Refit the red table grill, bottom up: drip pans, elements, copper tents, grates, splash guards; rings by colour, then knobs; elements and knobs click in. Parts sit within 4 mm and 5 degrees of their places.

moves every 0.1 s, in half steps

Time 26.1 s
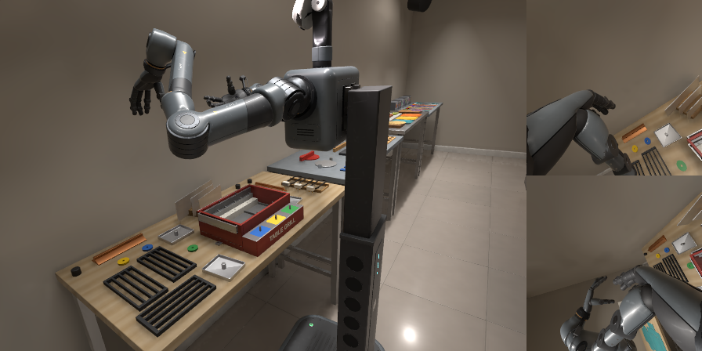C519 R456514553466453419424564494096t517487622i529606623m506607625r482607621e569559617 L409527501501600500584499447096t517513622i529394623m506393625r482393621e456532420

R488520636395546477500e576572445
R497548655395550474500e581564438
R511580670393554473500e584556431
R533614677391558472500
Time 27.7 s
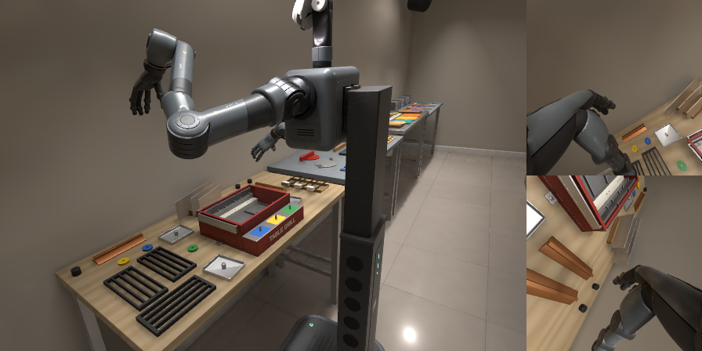C519 R498607643485568572414527456096t517487622i529606623m506607625r482607621e607575590 L409527501501600500584499447096t517513622i529394623m506393625r482393621e456532420

R498512469451502489500
R498504466456498489500
R499496462457496491500
R500490460460496490500
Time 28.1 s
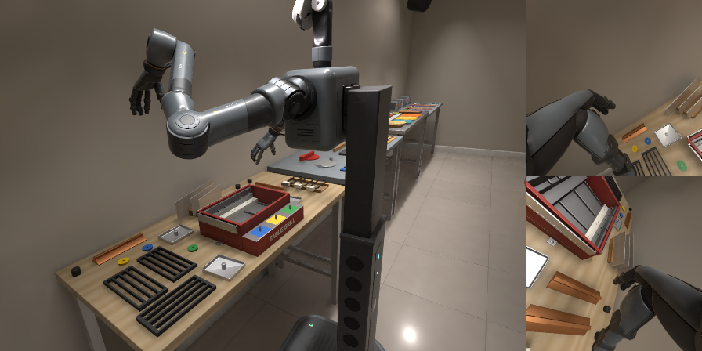C519 R498609635491589545416518448096t517487622i529606623m506607625r482607621e603573596 L409527501501600500584499447096t517513622i529394623m506393625r482393621e456532420

R500486460463494490500e485486526
R501482461466492492500e488484526
R502478464470492493500e487488520
R502478464473492492500e488492516
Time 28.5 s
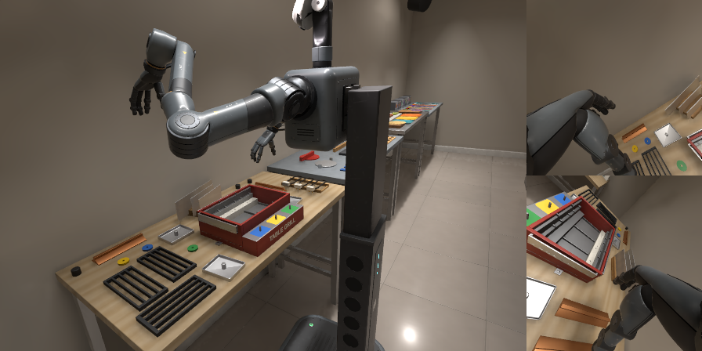C519 R499605625496598519421508440096t517487622i529606623m506607625r482607621e600570601 L409527501501600500584499447096t517513622i529394623m506393625r482393621e456532420

R503476470476492495500e488492516
R503478472479492494500e490492513
R502480477484492495500e492492511
R503484482487492498500
